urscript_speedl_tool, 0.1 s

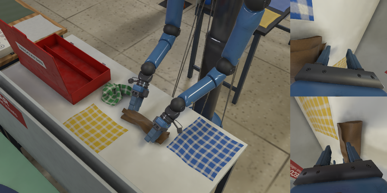R -28 1227 1088, -32 69 -65, 47 71 52, 50. L 58 1261 911, -60 65 -47, -44 -75 -49, 51. Base. Camera 1305, 2 72 69, 100 -3 0

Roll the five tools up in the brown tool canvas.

speedl(in_tool([-0.001, 0.005, -0.002, 0.05, 0.01, -0.02]), a=5) # right
rq_move(120) # right
speedl(in_tool([0.000, 0.000, 0.000, 0.00, 0.00, 0.00]), a=5) # left
rq_move(115) # left
set_base([0.000, 0.000, 0.00])
